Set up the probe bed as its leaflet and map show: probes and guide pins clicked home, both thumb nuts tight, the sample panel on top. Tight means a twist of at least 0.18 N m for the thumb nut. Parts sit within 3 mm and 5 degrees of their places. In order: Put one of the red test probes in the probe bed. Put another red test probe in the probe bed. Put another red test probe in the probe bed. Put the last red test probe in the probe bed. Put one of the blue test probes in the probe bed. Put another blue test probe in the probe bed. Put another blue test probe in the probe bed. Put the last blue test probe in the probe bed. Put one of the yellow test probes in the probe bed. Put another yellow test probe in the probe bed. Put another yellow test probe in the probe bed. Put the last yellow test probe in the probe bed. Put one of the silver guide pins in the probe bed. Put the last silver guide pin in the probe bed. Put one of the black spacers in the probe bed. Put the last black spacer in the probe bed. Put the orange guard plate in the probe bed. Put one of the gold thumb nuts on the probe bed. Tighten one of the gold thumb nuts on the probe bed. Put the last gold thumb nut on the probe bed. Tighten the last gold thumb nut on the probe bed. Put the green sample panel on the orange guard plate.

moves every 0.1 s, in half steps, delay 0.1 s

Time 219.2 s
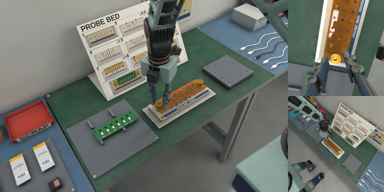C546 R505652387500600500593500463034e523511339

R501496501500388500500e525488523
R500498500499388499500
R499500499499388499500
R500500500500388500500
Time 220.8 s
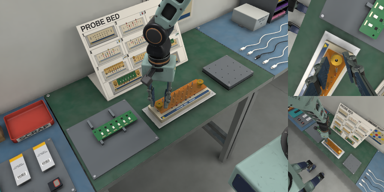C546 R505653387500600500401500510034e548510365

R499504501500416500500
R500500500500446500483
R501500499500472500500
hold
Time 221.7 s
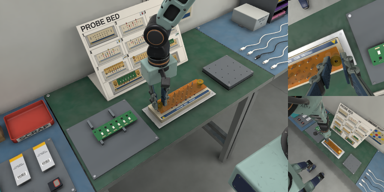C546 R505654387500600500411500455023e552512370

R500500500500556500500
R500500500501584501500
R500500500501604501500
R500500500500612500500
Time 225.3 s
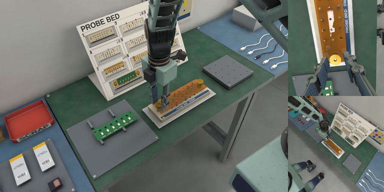C546 R505653387500600500576500435034e521513337

R500490500499388499500e532482527
R500494500497386500500e530486530
R500498500499390501500
R500502500500388500500
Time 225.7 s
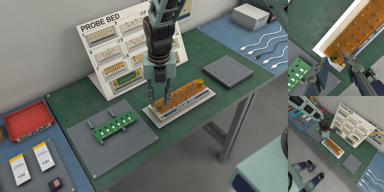C546 R505651387500600500599500515034e528509342

R500500500500388500500
R500500500499390499500
R500500500499388499500
R499500501500386500500
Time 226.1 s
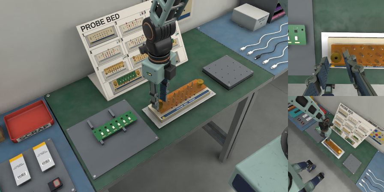C546 R505651387500600500554500584034e534508349

R500500500499390501500
R501500499497392500500
R500500500500390500500
R499504501500388500500
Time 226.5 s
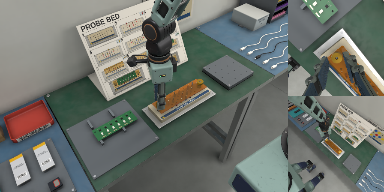C546 R505651387500600500471500596034e540507356

R500508500500386500500
R500510500500390500500e521510530
R500510500499388499500e521512530
R500506500499388499500e524512530
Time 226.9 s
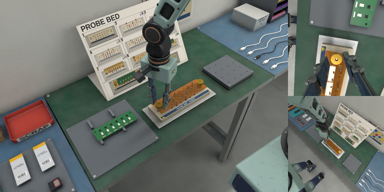C546 R505653387500600500409500541034e546509363

R500506500499394501500
R500504500499416501500
R500500500500446500483
R500500500500474500500
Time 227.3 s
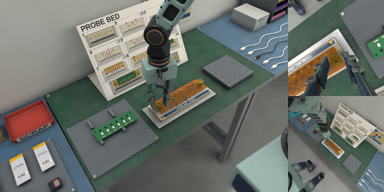C546 R505654387500600500406500466034e551512369

hold
hold
hold
hold
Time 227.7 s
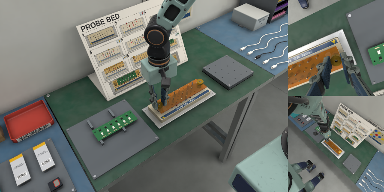C546 R505654387500600500411500455023e552512370

R500500500500504500493
R500500500500528500504
R500500500500556500500
R500500500500582500500
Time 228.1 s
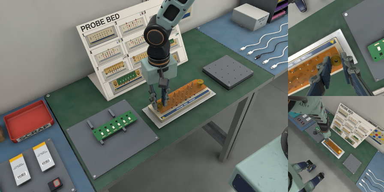C546 R505654387500600500405500469023e551512369

R500500500500602500500
R500500500500610500500
R501500499501608499500e466492466
R501500499501608499500
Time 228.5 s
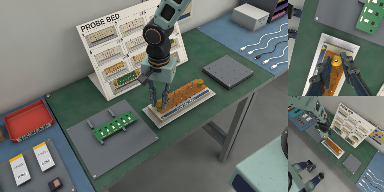C546 R504654387500600499410500544023e546510364

R501500499501608499500
R503500500501610499500
R504500498501610499500
R504500498501608499500
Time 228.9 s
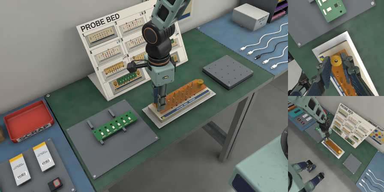C546 R504654387500600500472500596023e540509358

R503500497501610499500
R503500497500608500500e467502465
R503500497500608500500
R503500497500610497500
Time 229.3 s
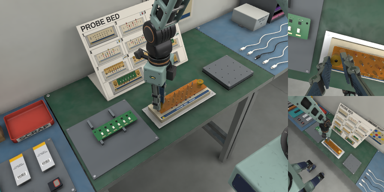C546 R504654388499600500553501585023e534509352

R503500497500608497500
R503500494500608500500
R503500494500610500500
R501500496499610499500
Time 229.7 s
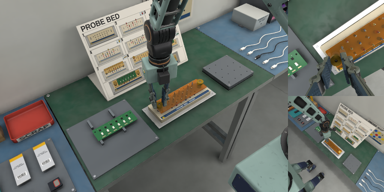C546 R505654388499600501598501517023e528511345

R501500496499606499500
R501500496499606499500
R501500496499610499500
R501500496500610500500
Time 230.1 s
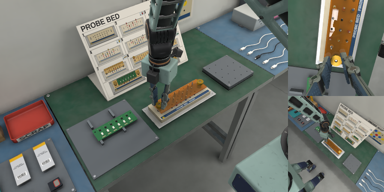C546 R505654388499600500579500439023e522513339

R500500494501608499500e466524461
R498500496499608499500
R500500497499610499500
R500500497500608500500
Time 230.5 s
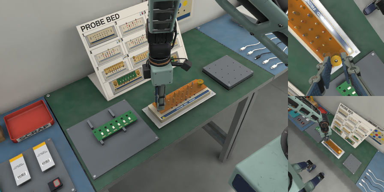C546 R505654388500600500508500400023e515518331

R500500497500610500500
R500500497501610499500e472532466
R499500499500604500500
R499500499500580500500
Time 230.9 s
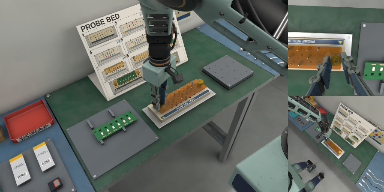C546 R505654387500600500432500427023e509523325

R500500500500556500500
R500500500500528500500
hold
hold
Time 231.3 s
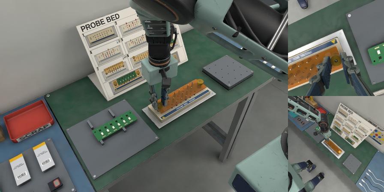C546 R505654387500600500411500455023e507526322

R500500500500500500514
R500500500500500500511
hold
hold
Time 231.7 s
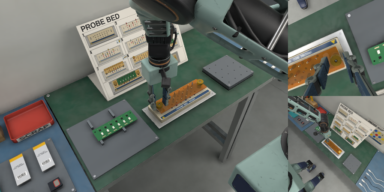C546 R505654387500600500410500455034e507526322

R500498500
R500490500
R501480499500494500500
R501484499499472499500
R500496500499444499500e507490507
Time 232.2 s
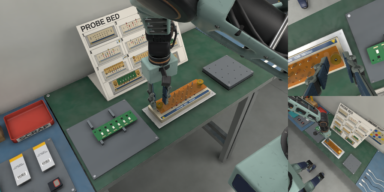C546 R505652387500600500411500454034e508524321

R499502501500418500500
R500500500500400500500
R500498500500390500500
R500500500500390500500
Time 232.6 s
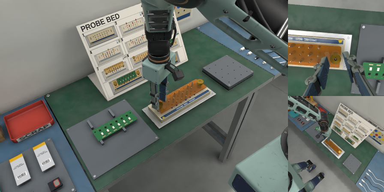C546 R505652387500600500451500413034e511521325

R500500500500390500500e524478527
R500500500500390500500
R500500500500390500500
R500498500499392501500
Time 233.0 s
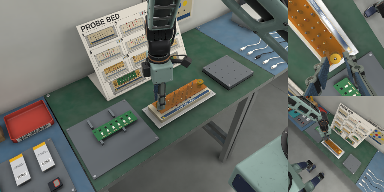C546 R505652387500600500533500406034e517515331

R500500500497394500500
R501500501500390500500
R500500500500388500500
R500498500500388500500e525488526
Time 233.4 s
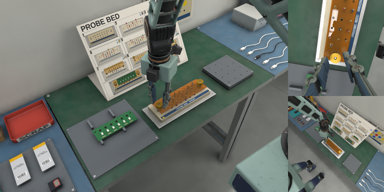C546 R505652387500600500592500460034e523511338

R500500500500392500500
R501500499499390499500
R500500500499390499500
R499500501499390501500
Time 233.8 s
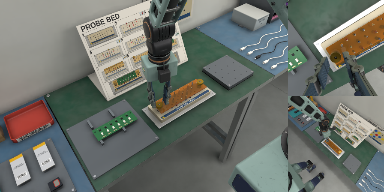C546 R505652387500600500591500542034e529509344

R500500500499392501500
R500500500500392500500
R500500500500390500500
R500500500500392500500
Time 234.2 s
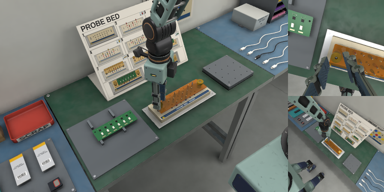C546 R505651387500600500529500596034e536507351

R500500500499390499500
R500502500499390499500e522502526
R500504500500390500500
R500508500499390501500
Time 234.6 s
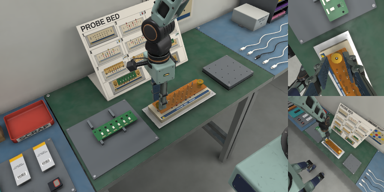C546 R505652387500600500449500586034e541508357

R500510500499394501500
R500510500500390500500
R500506500500392500500
R500504500499396499500
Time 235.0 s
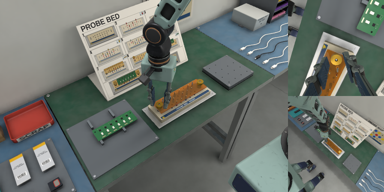C546 R505653387500600500402500519034e547510364

R501504501500418500500e518508519
R500502500500446500483
R499500499500472500500
hold
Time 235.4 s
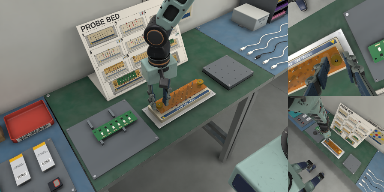C546 R505654387500600500409500458033e551511369

hold
hold
R500500500500502500493
R500500500500506500504
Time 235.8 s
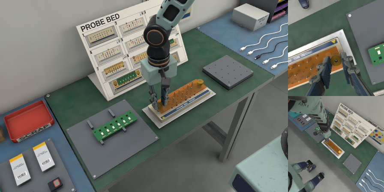C546 R505654387500600500411500455023e551512369

R500500500500528500500
R500500500500554500500
R500500500500582500500
R500500500500600500500
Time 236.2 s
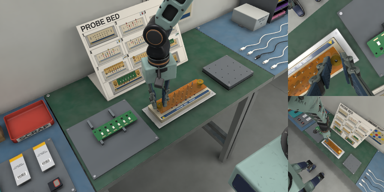C546 R505654387500600500401500483023e550511368

R501500499501606501500
R501500499501608501500
R501500499501606499500e467494468
R501500499500608497500
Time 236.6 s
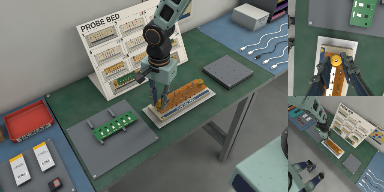C546 R504654387499600500420499560023e544509362

R503500500500608500500
R503500500500608500500
R503500497500608500500
R503500497500606497500e464502465
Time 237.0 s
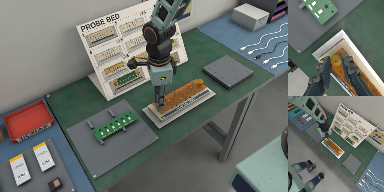C546 R504654387499600500490500600023e538509356

R503500497500606497500
R503500497499608499500
R503500497500610500500
R503500497500608500500
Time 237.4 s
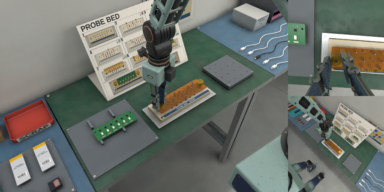C546 R505654388499600500566500575023e532510350

R503500497499608499500
R501500496499610499500
R501500496501610499500e466514461
R501500496501608499500
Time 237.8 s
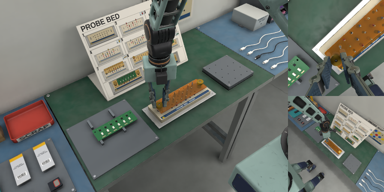C546 R505654388499600500600501502023e526511344

R501500496500610500500
R503500500499606501500
R503500500499584501490
R503502500500552500500
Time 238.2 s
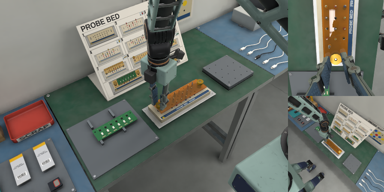C546 R505654387500600500572500431024e520514336

R501502499501528499500
hold
hold
hold
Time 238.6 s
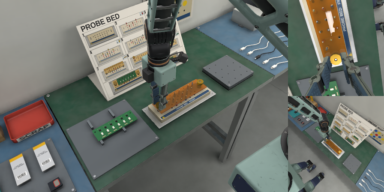C546 R505654387500600500560500420024e518515334

hold
R503502500500502500514
R503502500500502500504
R501492499e498498493
R499476499e504490484
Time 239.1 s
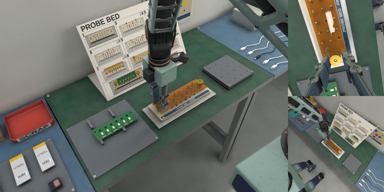C546 R505654387500600500559500419028e518515334

R481468494e503488476
R451472482e493498466
R424482474500500500538e480512460
R408494467
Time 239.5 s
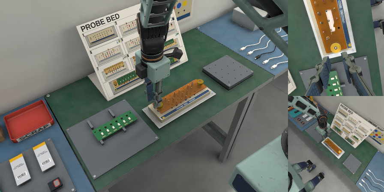C546 R498648385500600500559500419028e518514329

R398500464500502500500
R396502462
R404510466500502500500
R415528471
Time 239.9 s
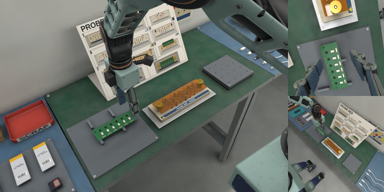C546 R476648377500600500558500418066e511520320

R441542481
R468548490500502503500
R490538496500502503500
hold
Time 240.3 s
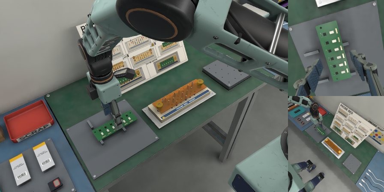C546 R465657373501600500557500418066e505530319

R500502500
hold
hold
hold
hold
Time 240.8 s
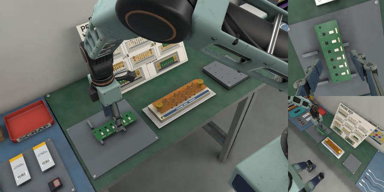C546 R465658373500600500557500418066e504531319

R499500501
hold
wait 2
R500512503
R500522503
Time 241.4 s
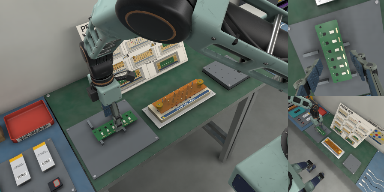C546 R465658373500600500557500418066e504531319

R501526501500498500500
R500524500
R500516500
R500506500
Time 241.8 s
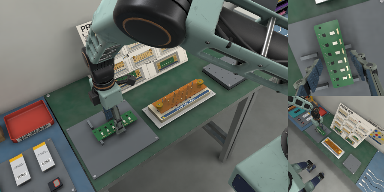C546 R465663373500600500557500418066e503534321

hold
R500500500500500500460
R500500500500500500460
R500500500500500500460
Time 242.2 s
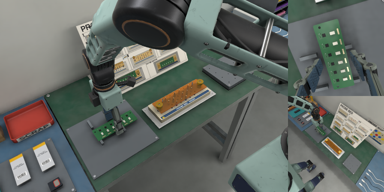C546 R465664373500600500557500418063e502534321

R500500500500500500460
R500500500500500500490
R500500500500500500490
R500498500500500500490
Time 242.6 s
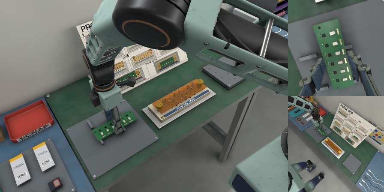C546 R465664373500600500557500418051e502534321

R500488500
R503474500
R507450501e513470485
R517432508e519460485
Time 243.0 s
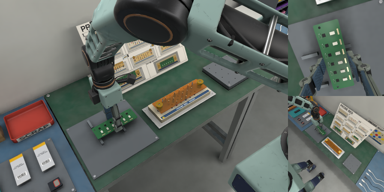C546 R465660373500600500557500418050e503532321

R548444522e526454502
R578472536
R591490543
R594498542
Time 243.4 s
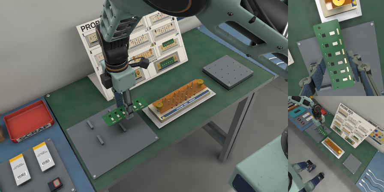C546 R478650379499600500558501418050e509523321

R594500542
R595500544
R595500544
R595500544
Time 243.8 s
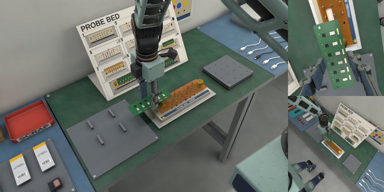C546 R499650389499600500558501418050e516516331

R593500544e526490543
R588500540
R572502533
R555504526
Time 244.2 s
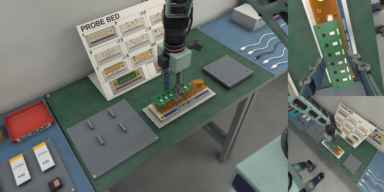C546 R518650398499600500558501418050e522513341

R530506514
R507506504
hold
hold
